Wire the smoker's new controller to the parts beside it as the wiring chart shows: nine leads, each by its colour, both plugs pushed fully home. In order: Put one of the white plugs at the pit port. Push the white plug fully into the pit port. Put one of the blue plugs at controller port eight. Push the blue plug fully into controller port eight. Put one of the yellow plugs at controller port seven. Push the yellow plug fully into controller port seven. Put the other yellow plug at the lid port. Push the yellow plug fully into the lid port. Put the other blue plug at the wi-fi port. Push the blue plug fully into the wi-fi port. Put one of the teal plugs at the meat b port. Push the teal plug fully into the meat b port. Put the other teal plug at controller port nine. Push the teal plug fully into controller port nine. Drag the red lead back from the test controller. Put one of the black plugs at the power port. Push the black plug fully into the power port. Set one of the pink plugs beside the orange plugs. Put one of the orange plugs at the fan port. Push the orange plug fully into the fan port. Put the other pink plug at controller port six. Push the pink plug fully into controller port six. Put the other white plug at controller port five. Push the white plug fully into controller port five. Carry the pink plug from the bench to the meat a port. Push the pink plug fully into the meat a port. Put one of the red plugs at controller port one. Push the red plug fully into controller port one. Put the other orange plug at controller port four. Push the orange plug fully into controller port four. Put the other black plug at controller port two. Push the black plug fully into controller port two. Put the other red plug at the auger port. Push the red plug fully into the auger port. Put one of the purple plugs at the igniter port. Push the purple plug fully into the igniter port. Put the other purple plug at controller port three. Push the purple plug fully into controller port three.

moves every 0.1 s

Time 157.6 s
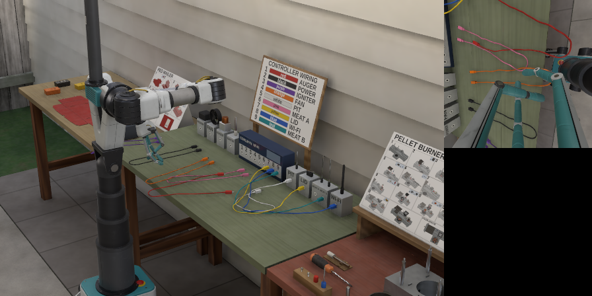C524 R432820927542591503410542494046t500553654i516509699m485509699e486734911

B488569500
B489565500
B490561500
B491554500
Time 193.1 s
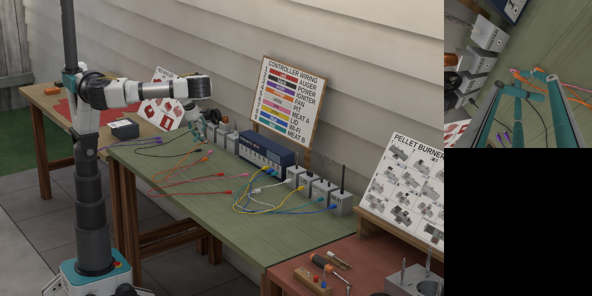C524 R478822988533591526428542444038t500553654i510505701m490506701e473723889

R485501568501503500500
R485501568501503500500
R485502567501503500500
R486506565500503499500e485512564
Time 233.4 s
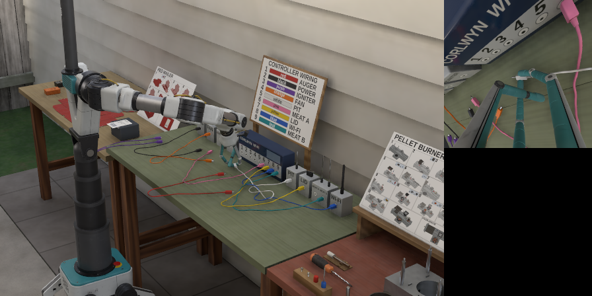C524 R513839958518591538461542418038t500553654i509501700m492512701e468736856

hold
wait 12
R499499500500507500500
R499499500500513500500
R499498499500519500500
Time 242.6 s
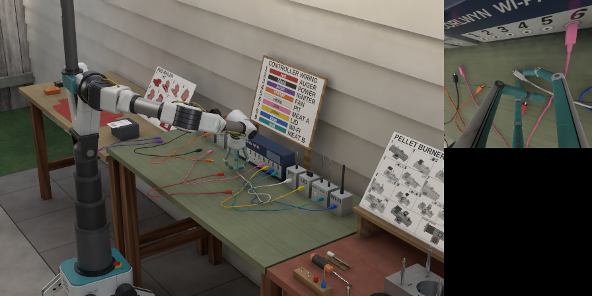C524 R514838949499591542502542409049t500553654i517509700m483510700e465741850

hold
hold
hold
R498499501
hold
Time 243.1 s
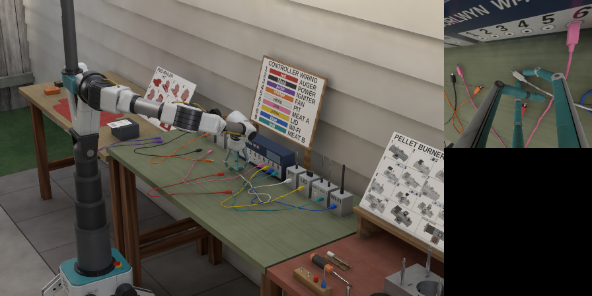C524 R514839949499591542503542409049t500553654i517509700m483510700e465742851

hold
hold
Ri494497501m506496501
hold
Ri493497500m507496500
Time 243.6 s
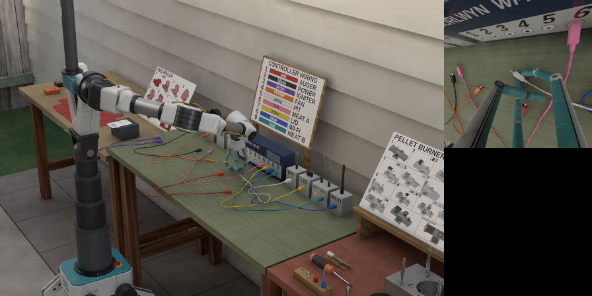C524 R514839949499591542503542409042t500553654i513507701m487507701e465742851

Ri493496499m507496499
Ri491495498m510495497
Ri491495498m511495497
Ri489497497m513496496
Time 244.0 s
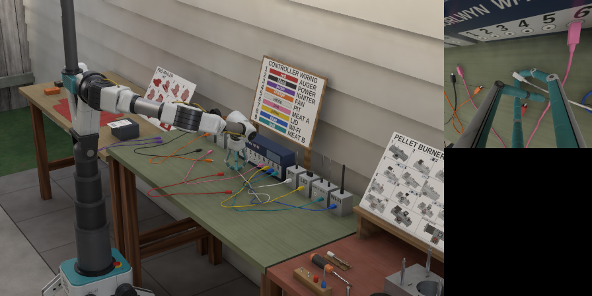C524 R514839949499591542503542409038t500553654i511504701m489504701e465742851

Ri486498496m515498495
Ri484500495m516500495
Ri483501495m517501495
hold
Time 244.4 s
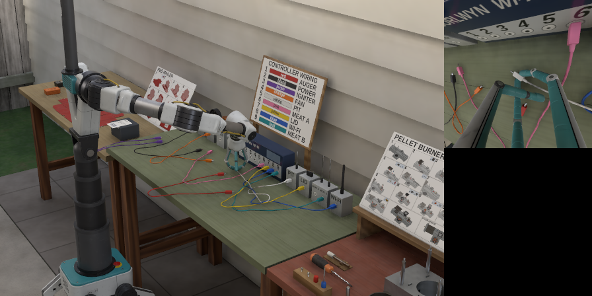C524 R514839949499591542503542409037t500553654i511505701m490504701e465742851

hold
hold
R499495499500505500500
R501491498500510500500
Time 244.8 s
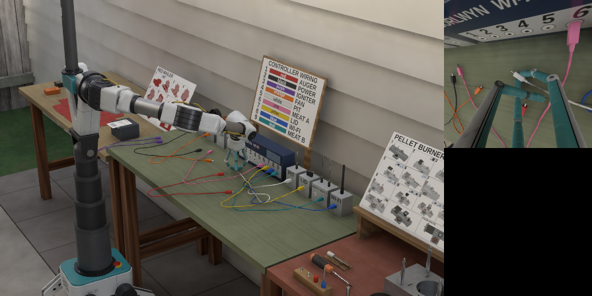C524 R514839949500591542501542409038t500553654i511506701m490505701e465742851

R503487496500516500500
R505485495500521500500
R508485493500524500500
R511486492500525500500e498486494
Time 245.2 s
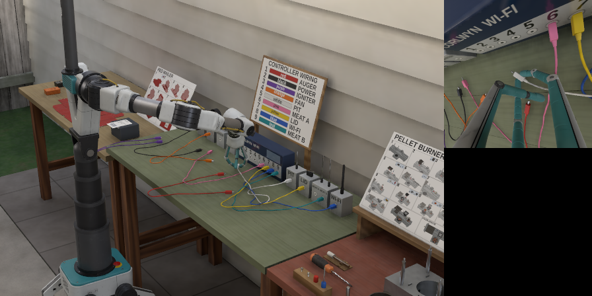C524 R517835947509591541481542411038t500553654i511506701m490506701e464739848

R513488492500526500500
R513490493500526500500
R514491493500526500500
R515492493500526500500
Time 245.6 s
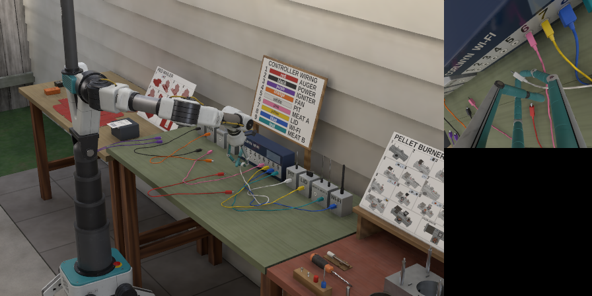C524 R522832945520591538457542420038t500553654i511506701m490506701e464734847

R516493495500526500500
R516495497499526500500
R517495500499526500500
R517497502499525499500
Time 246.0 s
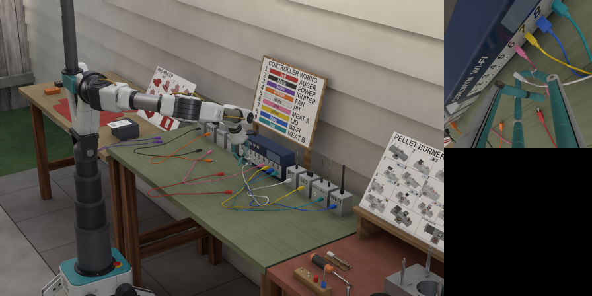C524 R528831943529591530437542435038t500553654i511506701m490506701e465731849

R515497504500523499500
R512499505500519499500
R507499504500513500500
Re503497507
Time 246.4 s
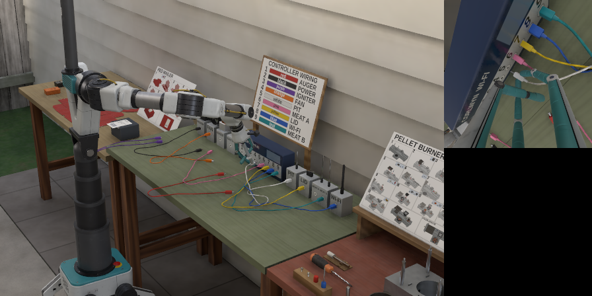C524 R533831944535591524426542448038t500553654i511505701m490506701e467730854

hold
hold
hold
hold
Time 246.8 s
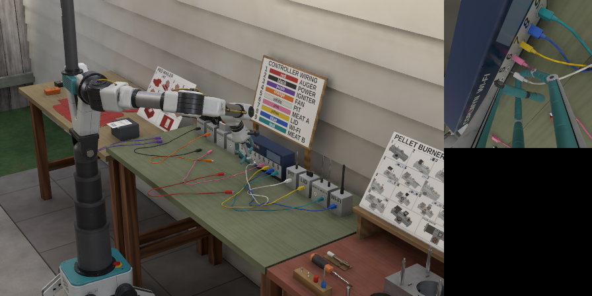C524 R533831944535591524425542449038t500553654i511505701m490506701e467729855

hold
hold
hold
hold
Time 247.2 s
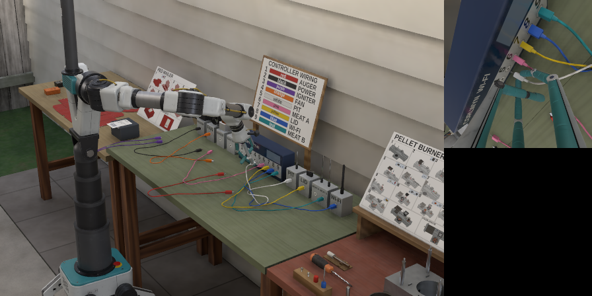C524 R533831944535591524425542449038t500553654i511505701m490507701e467729855

hold
hold
hold
hold
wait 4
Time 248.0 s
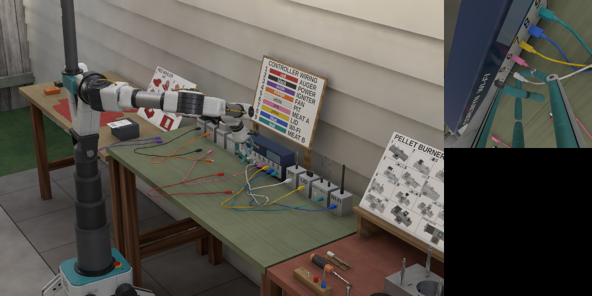C524 R533831944535591524425542449038t500553654i511505701m490507701e467729855

hold
hold
hold
hold
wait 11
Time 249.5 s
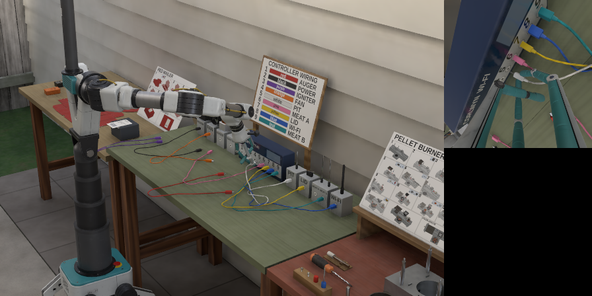C524 R533831944535591524425542449038t500553654i511505701m490507701e467729855

hold
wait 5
R499499500501502498500
R500499500503503496500
R500499499504505495500
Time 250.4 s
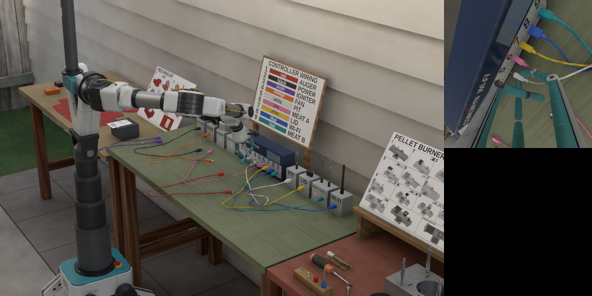C524 R533831944536590524425544451038t500553654i511505701m490507701e467729855

R500499500505505495500
hold
R501499501
R501499502501501499500
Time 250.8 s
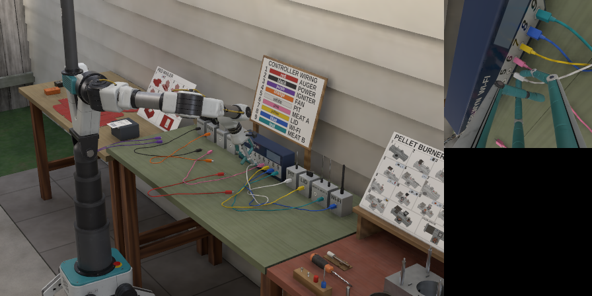C524 R534831944541587526425549456038t500553654i511505701m491507701e467729853

R502499503
R502499504
hold
R500498503
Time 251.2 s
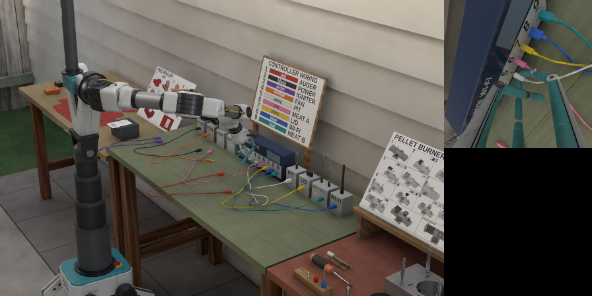C524 R535831945542587527425549456039t500553654i511505701m491508701e467729854

R499498503
R498498504
hold
R500498504
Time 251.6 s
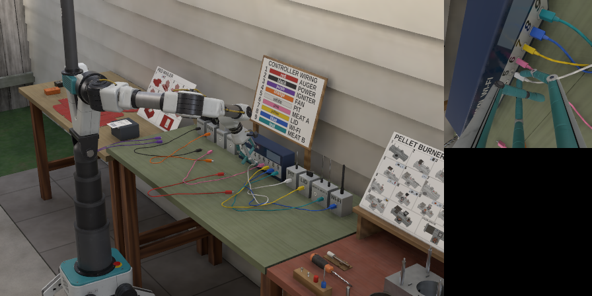C524 R535831945542587527425549456038t500553654i510506701m492509701e467729855

R502497505
R504497506
R506496507
R506496507
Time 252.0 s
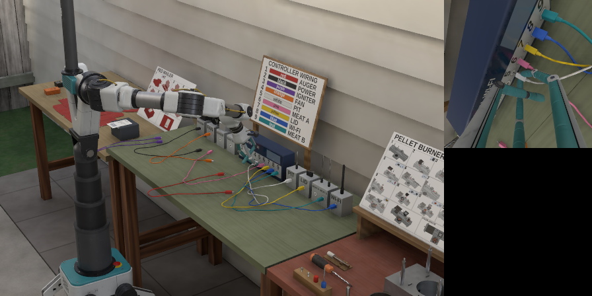C524 R536831946541587526425549456040t500553654i511508701m493511701e468730856

R506496506
R505497505
R502498503
R498499501
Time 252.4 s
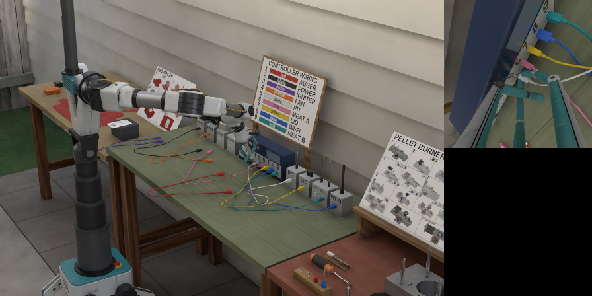C524 R538831947541587526425549456041t500553654i511508701m493512701e468730858

R496499499
hold
R497499500
hold
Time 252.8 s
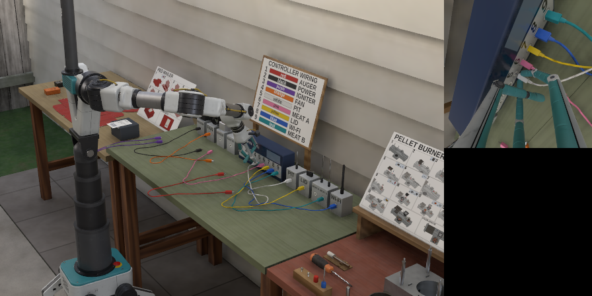C524 R537831947542587527425549456040t500553654i512507701m492510701e468730857

hold
Ri507504500m494504500
Ri506504500m495503499
hold
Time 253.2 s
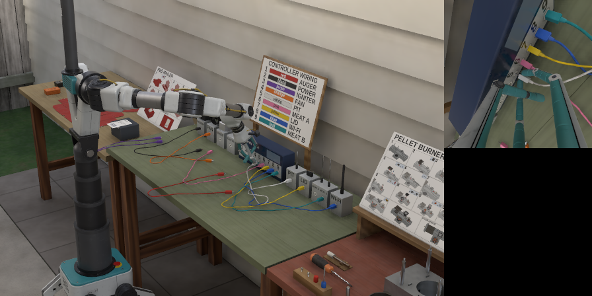C524 R537831947542587527425549456046t500553654i515509701m489513701e468730857

Ri504502500m495502500
Ri503501501m498501501
Ri502499501
Ri501498502
Ri500496501
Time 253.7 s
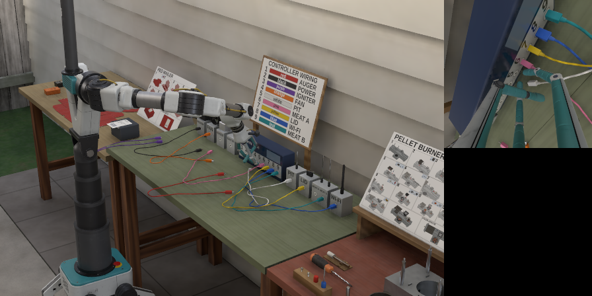C524 R537831947542587527425549456049t500553654i517510702m485514701e468730857

Ri499496501
Ri498496500
Ri499499499
Ri500502498
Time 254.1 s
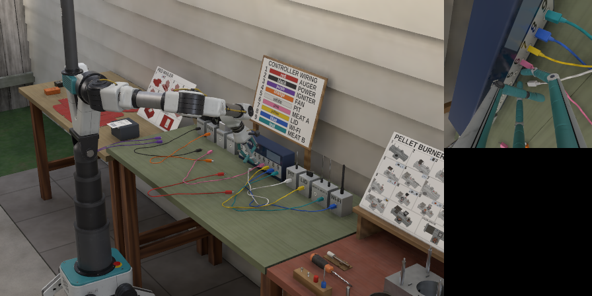C524 R537831947542587527425549456046t500553654i514506702m485514701e468730857

Ri502503498m499498499
Ri502503499m498497499
R498498500m498497499
R496496499i502502500
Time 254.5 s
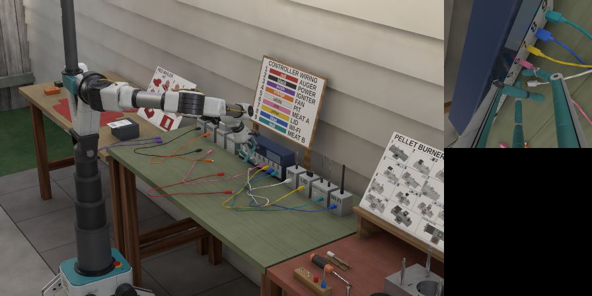C524 R537831947542587527425549456048t500553654i516509700m484511700e468730857

R495492497
R492488495500499500500
R490484493499496500500
R487482489499490500500
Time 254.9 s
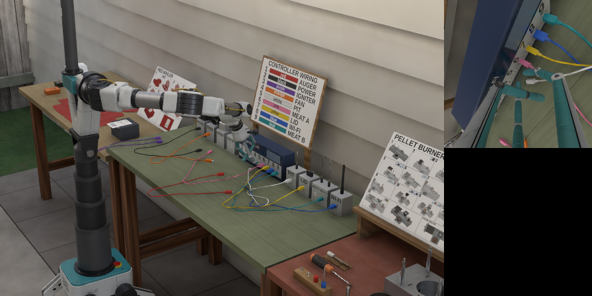C524 R535828945541587527426549455049t500553654i517510700m483511700e467729854

R487481484498483500500e488498472
R488483479498478500500e485501467
R490487475498475501500e483505467
R492492472498475501500e483509469
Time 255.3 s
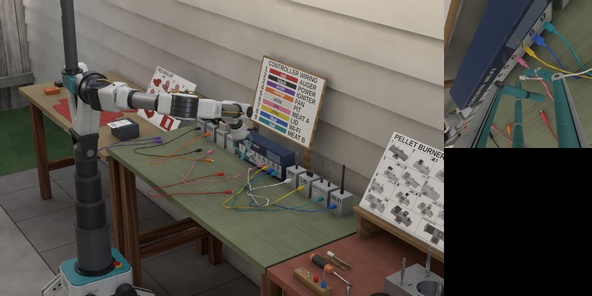C524 R532823939534588533438548438049t500553654i517510700m483511700e463728845

R494496471498474501500e483512471
R495498470499474501500i500500499m499499499e486512476
R495500471499474501500
R496502472499474501500
